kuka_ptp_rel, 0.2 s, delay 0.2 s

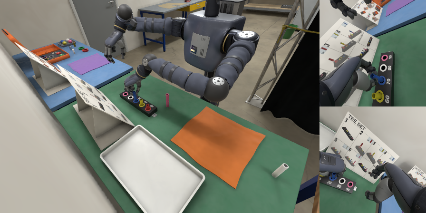R joints 95 51 -70 112 -109 91 -125, 540 -200 1063, 0 0 -100, 100 4 0, 46, tips 15 17 124, 23 77 125, 6 77 125, -10 40 66, -21 39 60. L joints 80 20 -81 98 59 -64 35, 542 -67 910, 4 -2 -100, -70 71 -4, 8, tips 15 -36 124, 24 -58 125, 6 -60 125, -10 -43 56, -22 -42 51. Torso joints 617. Base. Camera 794 553 1401, -40 -61 -68, -80 60 -6

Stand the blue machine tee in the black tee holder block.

R: PTP_REL {A1 -0.03, A2 0.08, A3 0.01, A4 0.00, A5 0.02, A6 -0.05, A7 -0.05}
R: GRIP(45.4)
L: PTP_REL {A1 -0.51, A2 -0.09, A3 -0.29, A4 -0.12, A5 -0.60, A6 0.37, A7 0.12}
L: GRIP(0.0)
